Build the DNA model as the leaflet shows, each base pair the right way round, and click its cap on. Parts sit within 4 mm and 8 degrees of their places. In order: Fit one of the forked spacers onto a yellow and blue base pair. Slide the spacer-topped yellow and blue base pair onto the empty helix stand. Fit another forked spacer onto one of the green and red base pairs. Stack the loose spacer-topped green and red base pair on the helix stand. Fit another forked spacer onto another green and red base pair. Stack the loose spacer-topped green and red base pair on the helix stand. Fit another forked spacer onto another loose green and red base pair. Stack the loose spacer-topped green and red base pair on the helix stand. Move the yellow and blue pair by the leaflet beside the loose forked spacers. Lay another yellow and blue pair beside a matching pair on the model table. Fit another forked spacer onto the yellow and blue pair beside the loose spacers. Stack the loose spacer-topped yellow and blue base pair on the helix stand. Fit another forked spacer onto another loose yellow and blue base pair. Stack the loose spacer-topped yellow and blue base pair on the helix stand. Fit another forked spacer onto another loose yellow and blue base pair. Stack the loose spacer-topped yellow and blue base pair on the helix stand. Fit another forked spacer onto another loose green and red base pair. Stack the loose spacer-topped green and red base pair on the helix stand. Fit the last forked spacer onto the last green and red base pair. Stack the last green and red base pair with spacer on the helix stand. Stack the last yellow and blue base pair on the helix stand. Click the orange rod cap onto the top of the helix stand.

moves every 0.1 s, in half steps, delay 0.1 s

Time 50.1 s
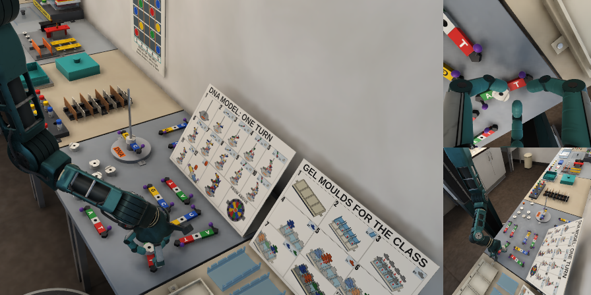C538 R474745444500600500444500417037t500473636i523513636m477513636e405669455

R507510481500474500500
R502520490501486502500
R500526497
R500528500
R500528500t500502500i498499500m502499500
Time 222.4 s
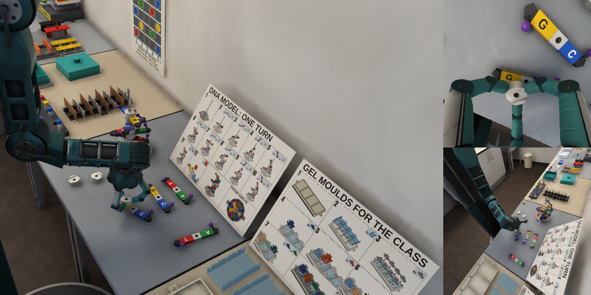C538 R448746491500600501565501424028t500476635i518511636m481511636e397671467

R500500500499500498500
hold
hold
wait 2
R513502503t500506497i490493493m510493494
R524506504502502499500t500511494i484490488m515490489
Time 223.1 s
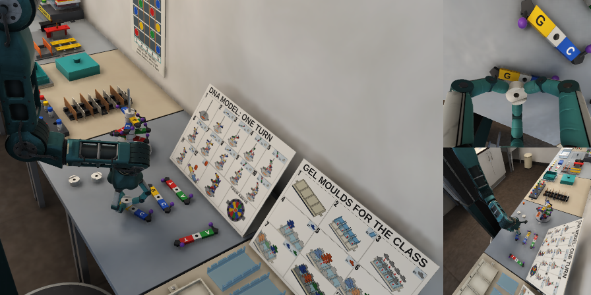C538 R449746491500600500565500424028t500476635i518511636m481511636e397671467

R525514502i484489488m515490489
R517522502i484489488m515490489
R508522501i484489488m515490489
R503518500i484489488m515490489
R500514500i484489488m515490489
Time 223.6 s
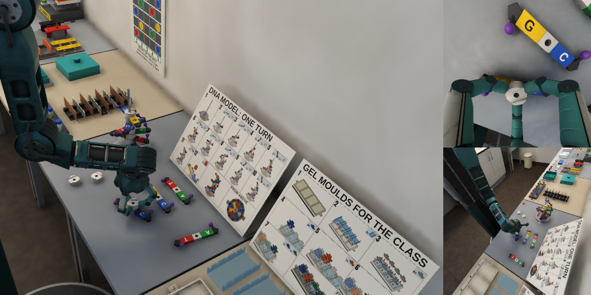C538 R453749492501600500564500423028t500476635i518510636m481511635e402671468

R500510500t500509495i488492491m512492492
Rt500503499i495497498m504497498
Rt500499500i500500501m499500500
Rt500498500i501501500
Rt500498500i502501500m499501500
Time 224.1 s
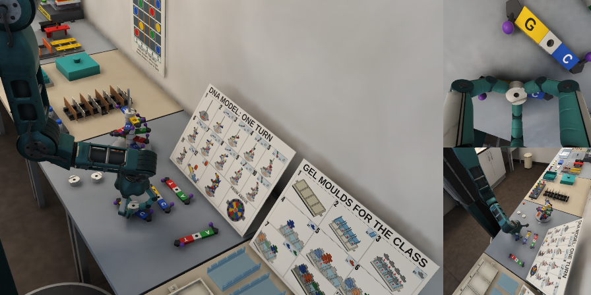C538 R453752492501600500564500423029t500476636i518511637m480511636e403671468

Rt500498499i502501499m498501499
Rt500495500i506504499m495503500
Rt500495501i507504500m494504501
Rm495503501
hold
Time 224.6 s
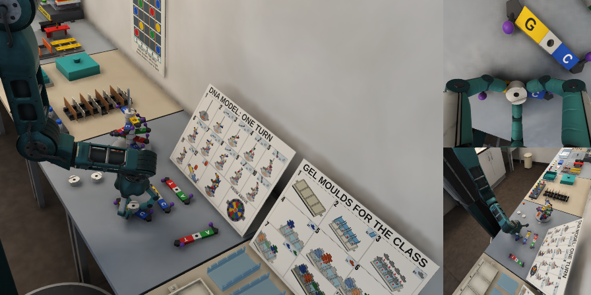C538 R453752492501600500564500423041t500470636i524514636m476514636e403671468

hold
hold
R500490500
R500478500t500501500i498499500m502499500
R503470497500504500500t500503500i496498500m504498500
R511472494500510500500t500503500
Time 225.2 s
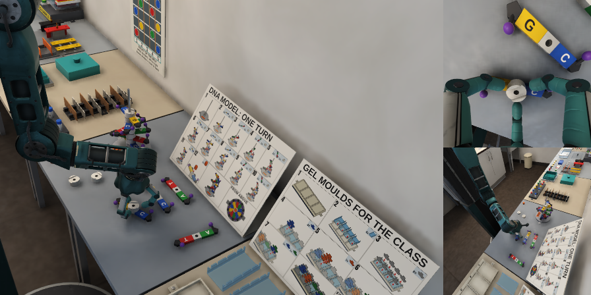C538 R453749492501600500564500423045t500469636i527515636m473515636e402671468

R524482488500520500500i499500500m501500500
R534492482500530500500t500503499i497498498m503498498
R543498477500538500500t500500499i499499500m501499500
R548500476498540501500t500502499i496498499m504498499
R540502480498534501500t500500501i501500501m499500501
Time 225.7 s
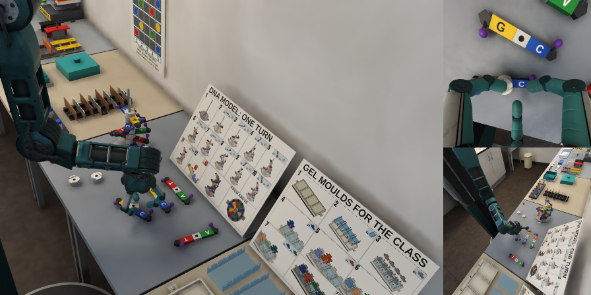C538 R460745488501600501547500412036t500473636i522513635m477513635e404671468

R528508484500524500500
R512518493500512500500
R506526498
R500530500500502500500
R500528500t500503500i498499500m502499500
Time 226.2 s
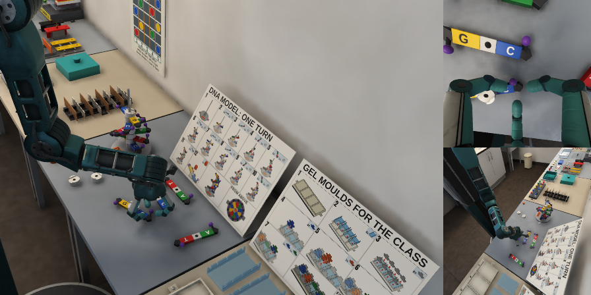C538 R466749485500600500530500405037t500473636i523513636m477513636e409671468

R500522500t500505500i496498500m504498500
R500516500t500505500
Rt500504500i496498500m504498500
R500502500t500503500i496498500m504498500
Rt500503500i496498500m504498500
